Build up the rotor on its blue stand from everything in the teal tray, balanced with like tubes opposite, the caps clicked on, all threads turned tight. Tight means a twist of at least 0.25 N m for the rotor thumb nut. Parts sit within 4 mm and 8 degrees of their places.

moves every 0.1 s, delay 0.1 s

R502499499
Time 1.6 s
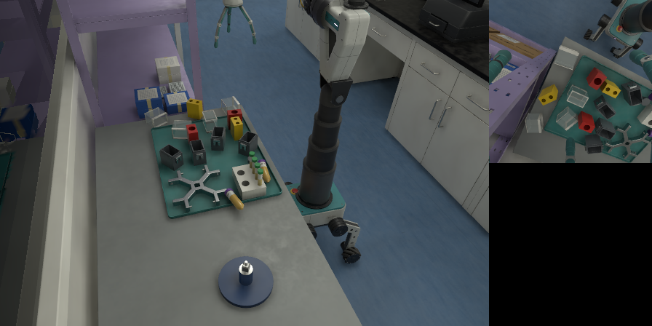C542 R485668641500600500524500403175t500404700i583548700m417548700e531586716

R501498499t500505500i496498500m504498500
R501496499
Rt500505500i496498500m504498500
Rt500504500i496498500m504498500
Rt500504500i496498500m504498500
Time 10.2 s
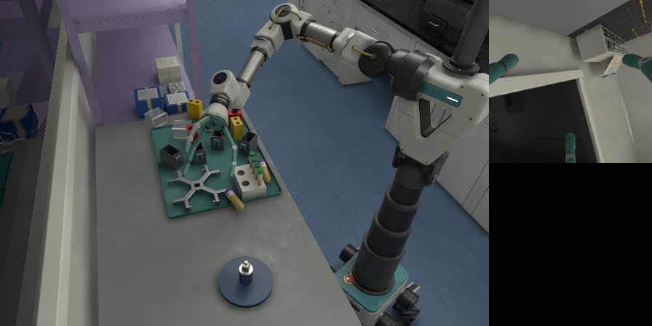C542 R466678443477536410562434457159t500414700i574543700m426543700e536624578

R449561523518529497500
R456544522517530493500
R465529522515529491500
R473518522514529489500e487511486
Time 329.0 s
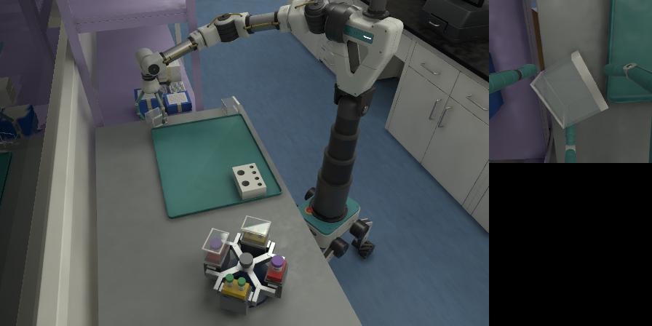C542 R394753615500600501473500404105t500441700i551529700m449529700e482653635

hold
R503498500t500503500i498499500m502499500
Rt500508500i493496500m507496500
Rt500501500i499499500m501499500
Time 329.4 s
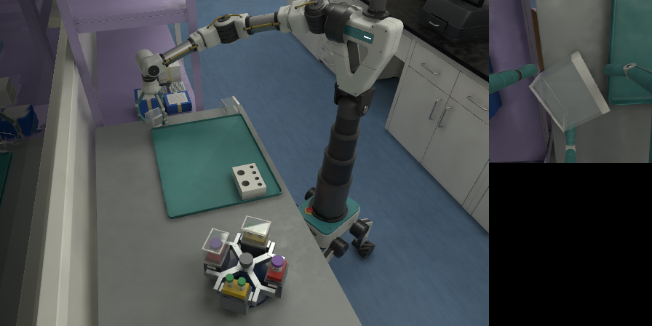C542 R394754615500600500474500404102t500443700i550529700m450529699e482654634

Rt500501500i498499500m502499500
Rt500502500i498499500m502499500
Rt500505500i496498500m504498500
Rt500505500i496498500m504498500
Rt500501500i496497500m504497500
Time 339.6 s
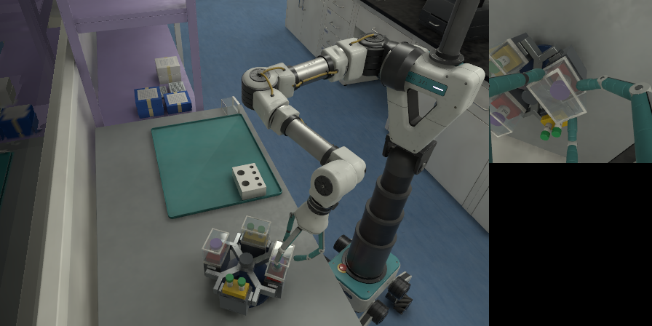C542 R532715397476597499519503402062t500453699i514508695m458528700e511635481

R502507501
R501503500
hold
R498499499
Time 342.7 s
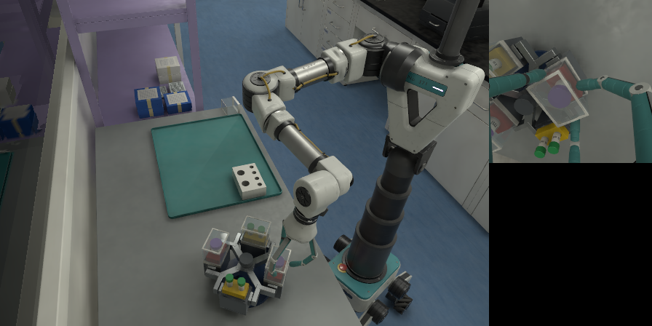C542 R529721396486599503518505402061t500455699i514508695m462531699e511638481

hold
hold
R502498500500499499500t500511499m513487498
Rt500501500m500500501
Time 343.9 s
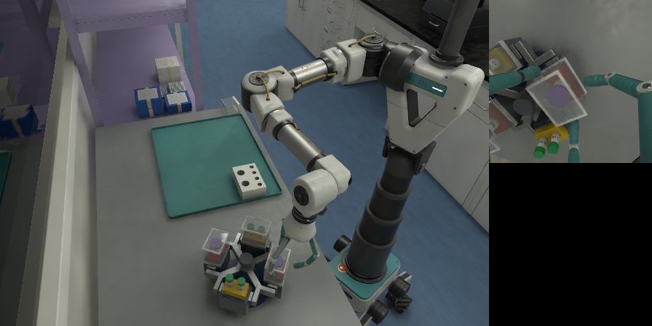C542 R529721396488599502519504402086t500444699i529517698m452533700e510638481

Rt500503500i509506501m501497500
Rt500503500i503502500m502497500
R501491502i502501500m503497500
R500476505
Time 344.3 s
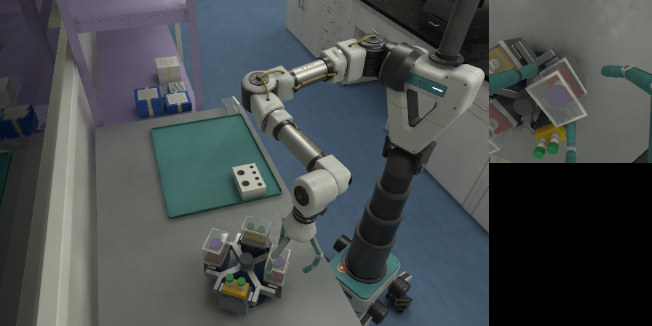C542 R529721396488599502519505402102t500443700i548528700m448531699e510638481

R496467517t500498500i503501500m499500500
R491470536500501500500m499500500
R487482554500502499500i502501500
R484492564e481495565
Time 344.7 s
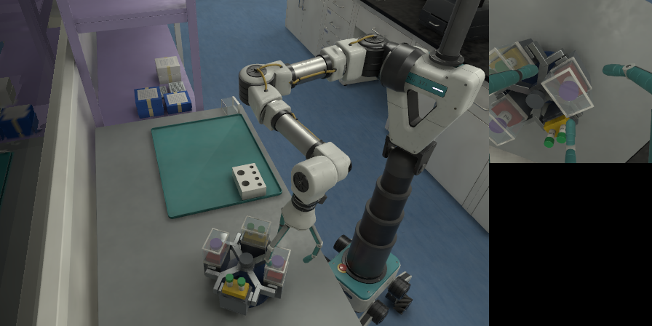C542 R528713401487599502519504402104t500442700i550529700m449529699e508634487

R484499567500502499500e484497569
R484502568500503499500e489498569
R485504567
R485503567501503498500
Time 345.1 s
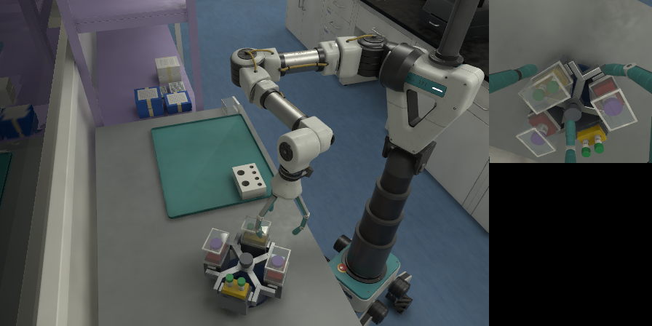C542 R522711424489599501516503401104t500441700i551529700m449529699e502633510

R485504567
R484504567501502499500
R484505567500502499500
R484506567500503499500
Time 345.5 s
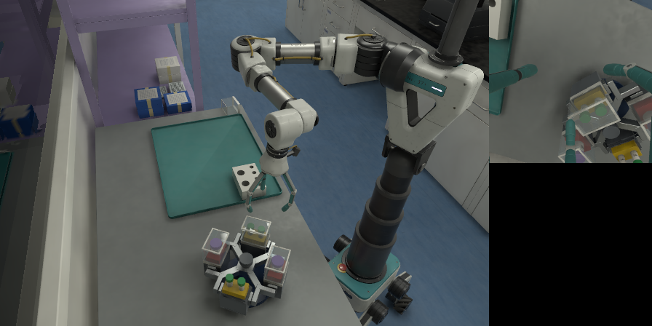C542 R515713447490600501514503401104t500441700i551529700m449529699e502633535

R485507566500503499500e523497573
R485508566501503499500e527495569
R485508566501502499500
R484508566500502499500
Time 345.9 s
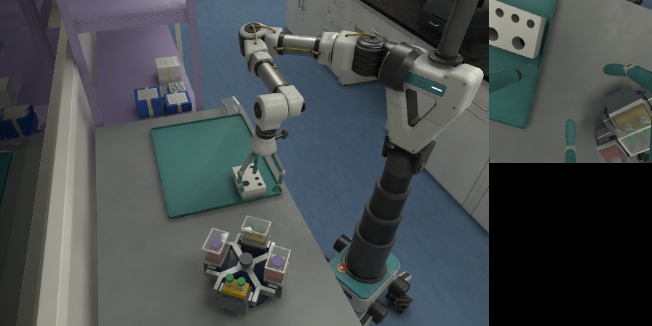C542 R509716471492600501510502401104t500441700i551529700m449529699e509633560

R485509567500502499500
R484509567500503499500
R484508566
R484508566501502499500
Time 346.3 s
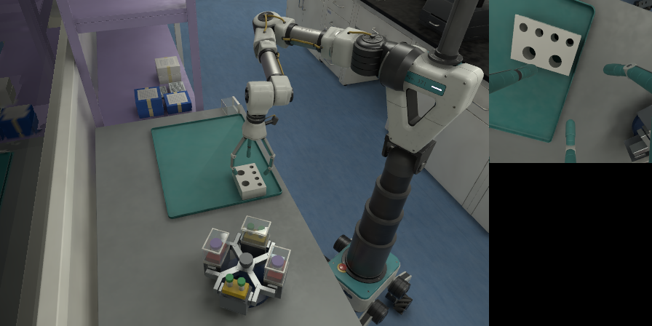C542 R503719494493600501508501400104t500441700i551529700m449529699e522632583

R485508566500502499500
R485508567500503499500e546493539
R485509567e545495534
R484508566500503500500
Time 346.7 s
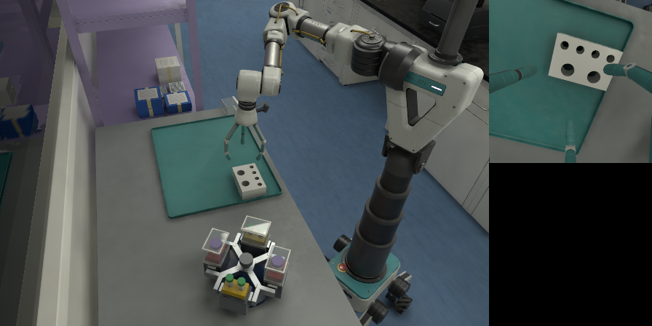C542 R497722517495600501505501400104t500441700i551529700m449529699e538629598

R484509566
R484508567500503499500
R484508567e531494516
R484508567501502499500e525496512
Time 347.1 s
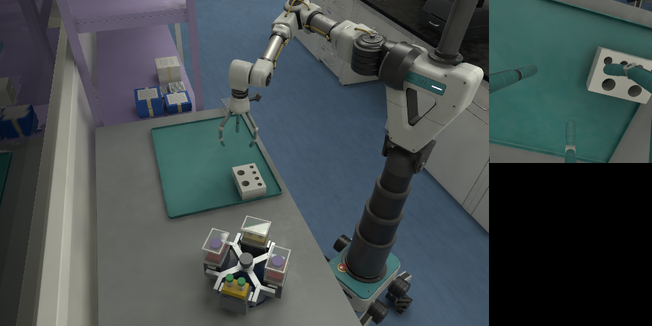C542 R491726541496600501502501400104t500441700i551529700m449529699e552626607

R484509566501502499500e520498509
R484508566500503499500e518498508
R484508566e513498505
R484508567500502500500e510500504
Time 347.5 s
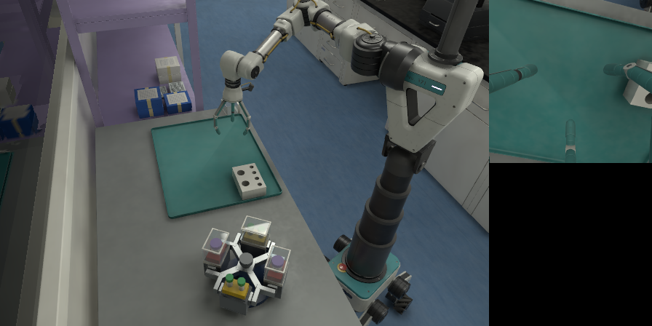C542 R485729564498600501500501400104t500441700i551529700m449529699e560625611

R484509567501502500500e502503501
R484508566501503499500e497503499
R484508566501503499500e492503497
R484508566e490504496
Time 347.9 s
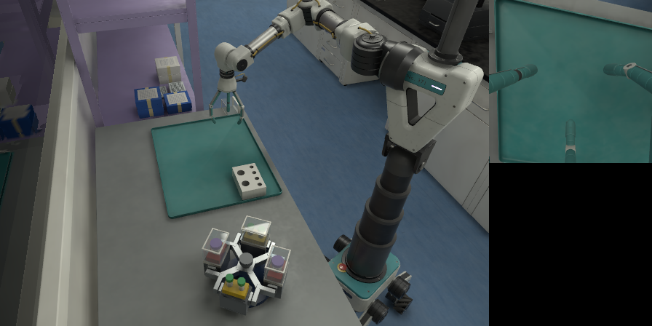C542 R479733587499600500497500400104t500441700i551529700m449529699e563625612

R484508566500502500500e484506494
R484508566500502500500e479509492
R484508565500503499500e474510488
R484508565e466512485
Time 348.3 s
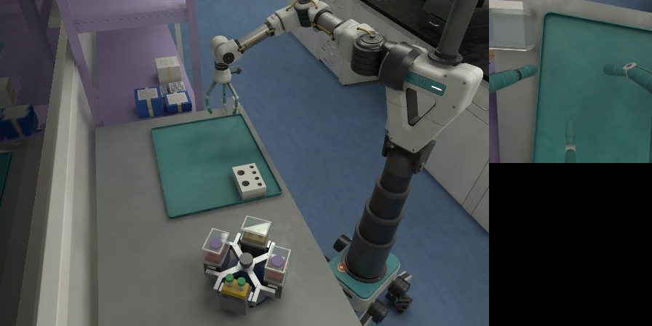C542 R473736611500600499494499400104t500441700i551529700m449529699e559627611

R486507559501502499500e463512480
R488505548501502500500
R492502532
R497499516
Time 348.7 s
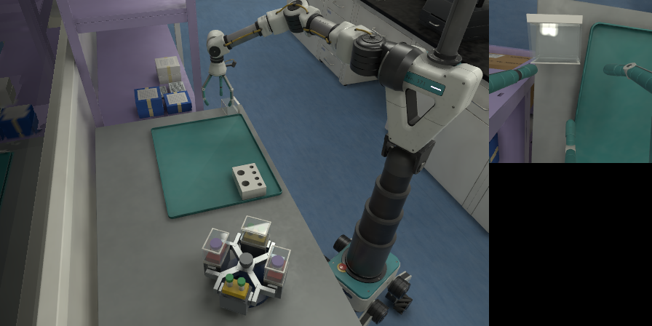C542 R468740632502600499492499400104t500441700i551529700m449529699e549630606

hold
hold
hold
hold
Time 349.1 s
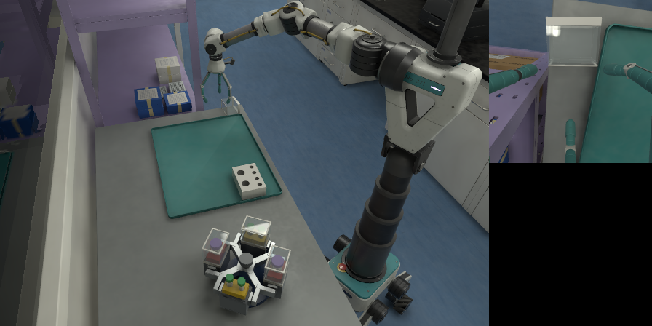C542 R466740637501600500491500400104t500441700i551529700m449529699e547631604

hold
hold
R503498496
R504498495
hold
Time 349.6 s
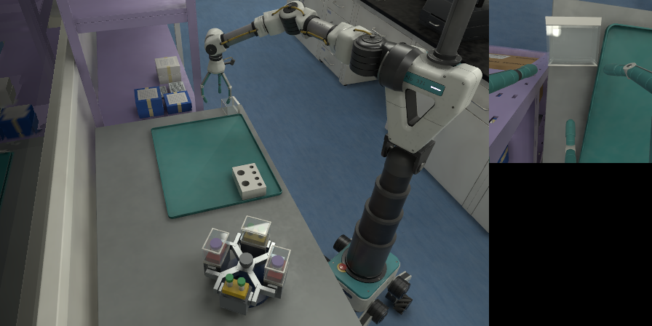C542 R466740636501600500491500400104t500441700i551529700m449529699e547631605

hold
hold
hold
R507507499500501500500
R511517501
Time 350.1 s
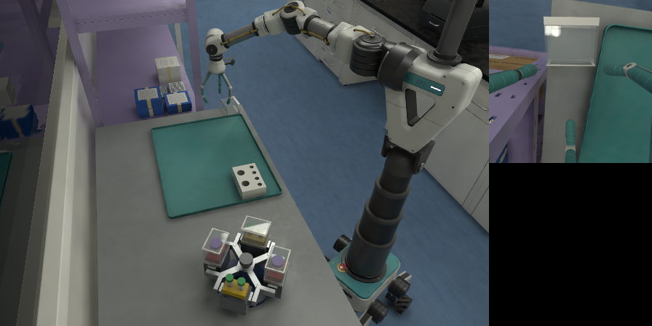C542 R466740636501600500491500400104t500441700i551529700m449529699e548631605

R511527501
R508531501500501501500
R505528499
R504522498
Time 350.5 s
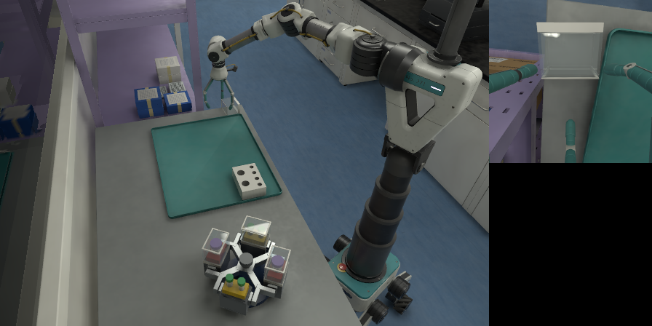C542 R469750637501600500489500401104t500441700i551529700m449529699e545632604

R503512498
hold
hold
Rt500503500i498499500m503499500
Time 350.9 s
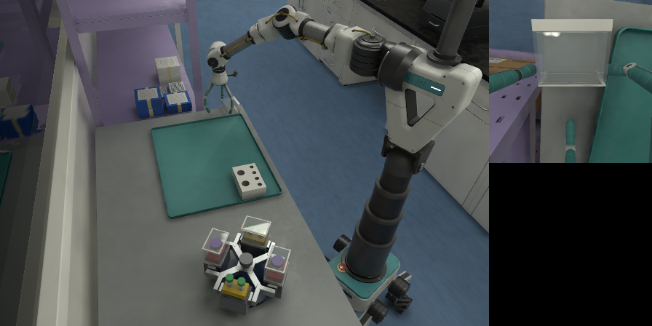C542 R468755637500600500489500401105t500441700i551529700m449529699e541634601

Rt500508500i493496500m507496500
Rt500501500i498499500m502499500
Rt500501500i498499500m502498500
Rt500502500i498499500m502499500
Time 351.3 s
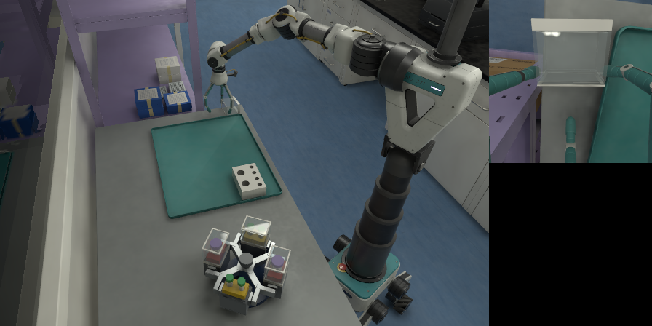C542 R468755637500600500489500401096t500445700i547527700m453527699e541634601

Rt500505500i496498500m504497500
Rt500505500i496498500m504498500
Rt500505500i500500499m504498500
R505495496t500501500i499499500m501500500
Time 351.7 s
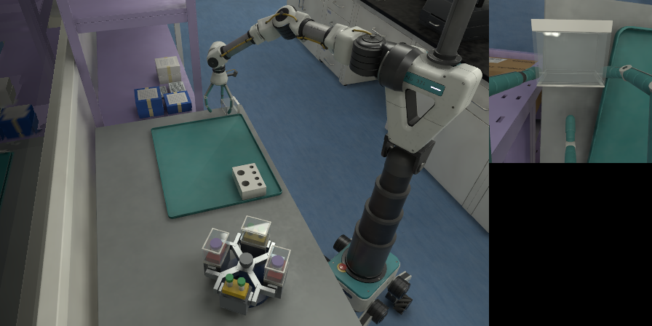C542 R468755637500600500489500401089t500449700i545526700m457525699e541634601

R505486496
R504474496i497498500
R505463497t500501500i496497500m501499500
R505458498i497497500
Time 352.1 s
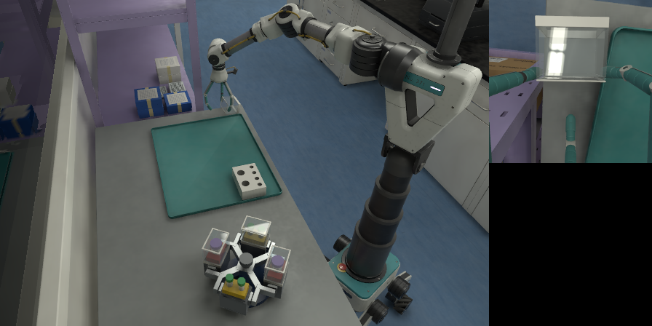C542 R468750637500600500489500401089t500449700i545527699m458525699e544633603

R505462498t500502500
R505470499i499498500
R504482499
R503491499
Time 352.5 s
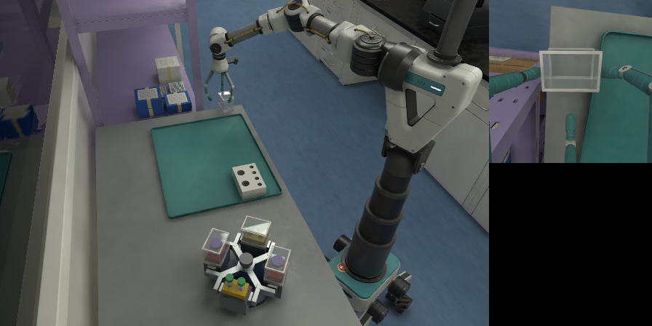C542 R470738637500600500489500401087t500449700i544526700m459524699e551629607

hold
hold
hold
R504494482500499500500t500507499i493494499m506497499
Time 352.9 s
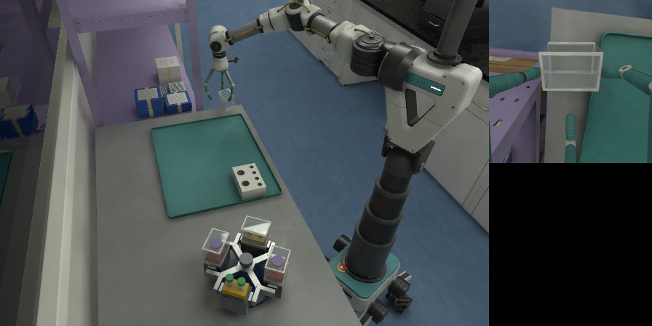C542 R470737637500600500489500401087t500449700i544526700m459524699e552629608

R505489465501497500500t500514498i484489498m515492498
R507485447501495500500t500521497i475483496m523487496
R507484438500494499500t500520497i475481495m519489496e511493504
R507484433500494499500t500524497i474475494m515491497e506497503
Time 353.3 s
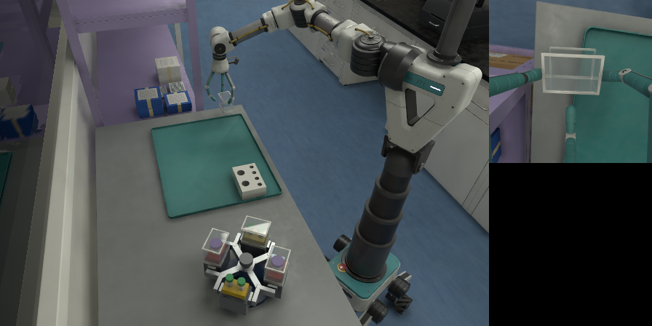C542 R471734625500600501493501400069t500453699i539530699m477514697e556626610

R507485432500494499500i478471494m507496498e505499502
R507485431500494500500i480470495
R507486432499493500500i481468494
R507486432499493500500
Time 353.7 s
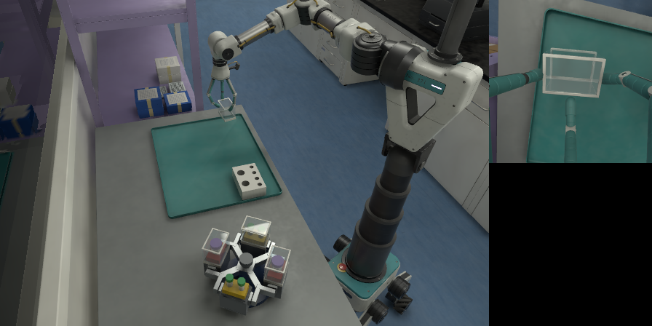C542 R473729602500600502500502400060t500454699i537531699m487508694e560624611

R506486432500493499500
R506485431500494499500
R507486431500494499500i481468494m499500501e482505492
R507486432500494500500
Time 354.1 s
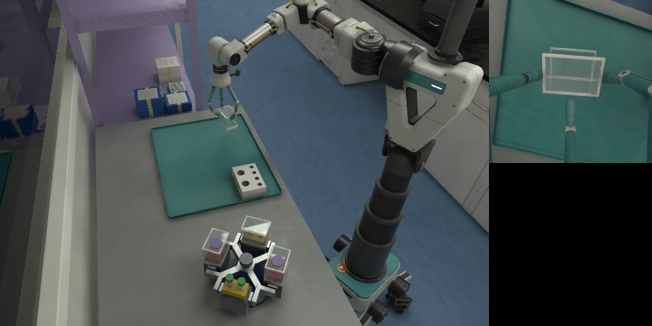C542 R475724578501600502508502400060t500454699i538530699m487508694e558623610

R507485432500494500500
R507485432500494500500i481468494
R507486432499494499500
R507486433500493499500
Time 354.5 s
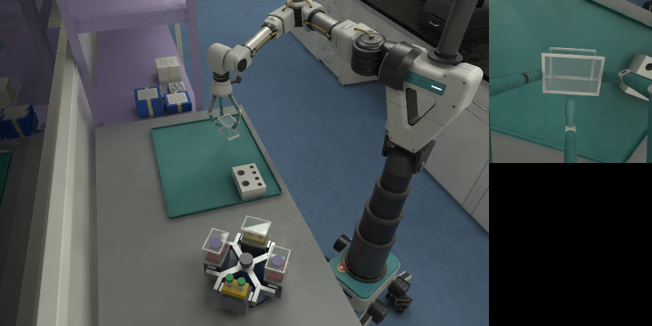C542 R477720555500600502516502401061t500453699i539529699m486508695e551625607

R507486432500493499500t499524497i481468494
R507485432500493500500
R507485432500494500500
R507485432499494500500
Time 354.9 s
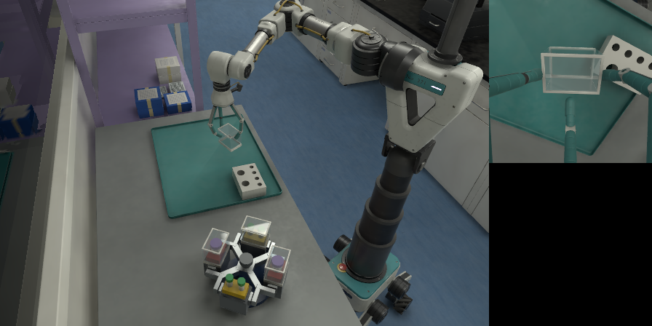C542 R479715531501600503524502403062t500453699i541528700m486508695e540627600

R507486433500494500500
R507486433500494500500
R508485432500494500500
R508485432500494499500e464505457
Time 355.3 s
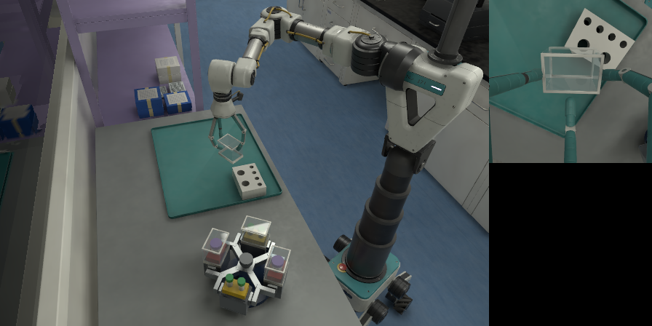C542 R481711508500600503531503405062t500453699i541528700m486508695e527630588

R508485433500493499500e466502454
R507485433500493500500
R507485433500493500500
R508485433500494500500
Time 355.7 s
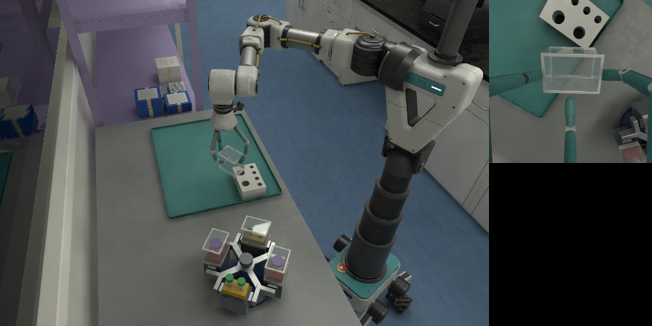C542 R484706485501600503538503408062t500453699i541528700m486508695e514631571

R508485433500494500500
R508486433500494500500
R508486432500494501500
R508488432499494501500e486496439
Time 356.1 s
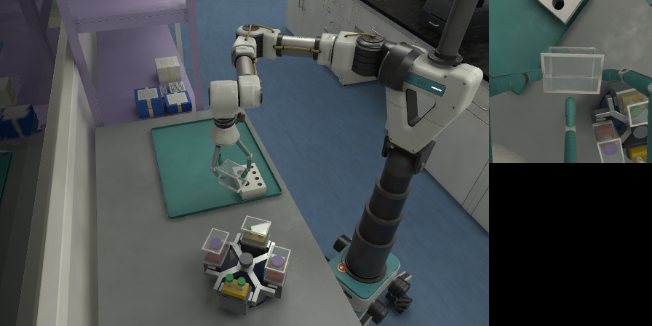C542 R486702461501600504545503411062t500453699i541528700m486508695e505631551

R508490432499494500500
R507493432500494500500
R508495432500493500500
R508497432500493500500
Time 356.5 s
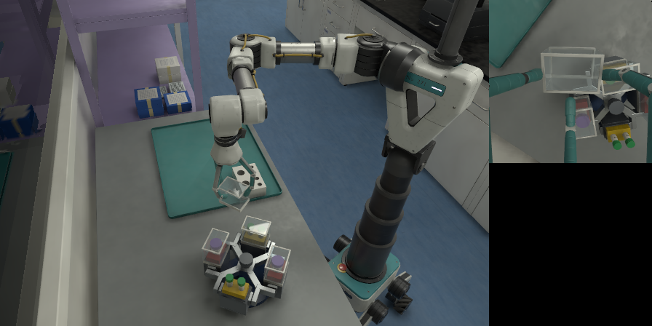C542 R488699437501600504551503414062t500453699i541528700m486508695e501630528

R508498432499493500500
R508499432499494501500e509498432
R508499432500494501500
R508498431500494501500
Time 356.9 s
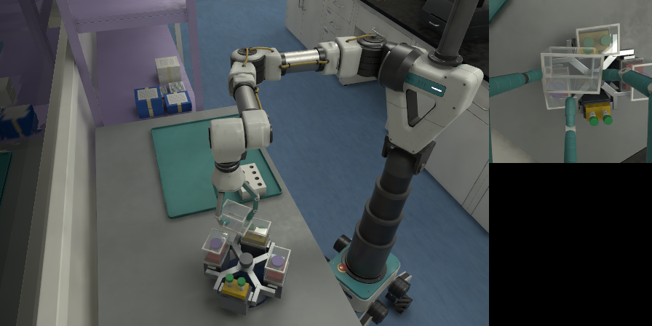C542 R490699413501600504558503419062t500453699i541528700m486508695e503630504

R508498432500494500500
R508500432499494500500
R507503435499494501500
R506505445499495501500
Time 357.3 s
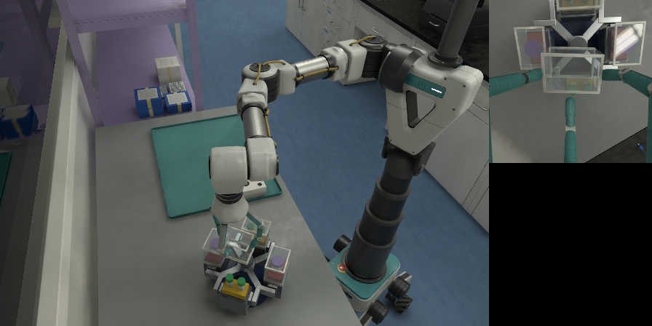C542 R493699389502600505564503423062t500453699i541528700m486508695e511630479

R505505459500496501500
R504503477
Re512497486
R501499499
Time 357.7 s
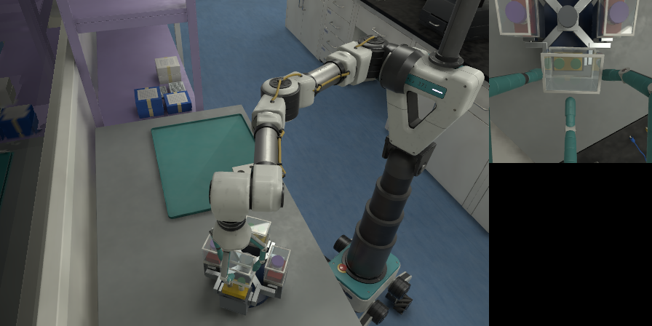C542 R494701376502600506567503426062t500453699i541528700m486508695e524630460

R500498501499500501500
hold
hold
hold
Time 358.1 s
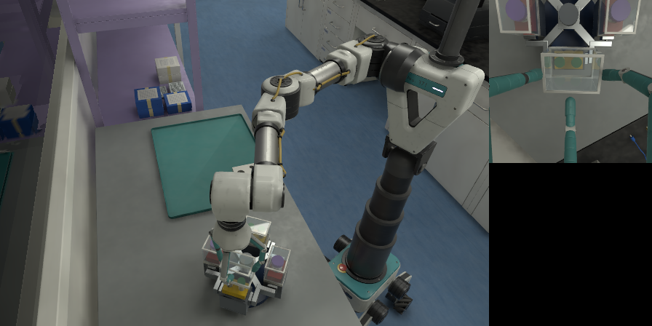C542 R494701375501600505568503426062t500453699i541528700m486508695e524629460

hold
R502499502
R502499503t499524497i480469494
hold
R502498502
hold
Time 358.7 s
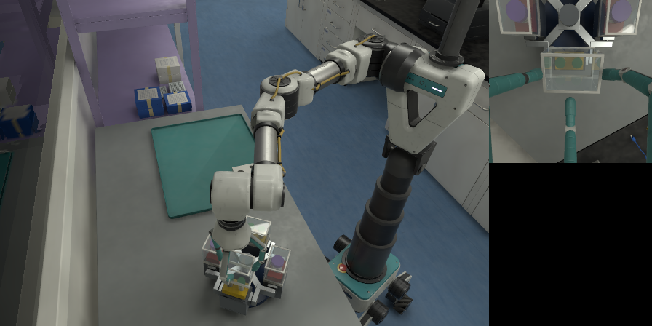C542 R494701376501600505567503426062t500453699i542527700m486508695e523629461

hold
R501502502497499502500
R501506504493499504500
R502516508490500507500
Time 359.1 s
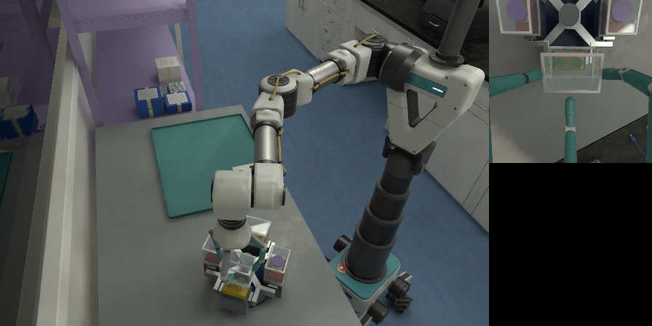C542 R494701376500600503568502427062t500453699i542527700m486508695e522629462

R504523509489500508500
R507528508490500508500
R509527505493499506500
R508522503
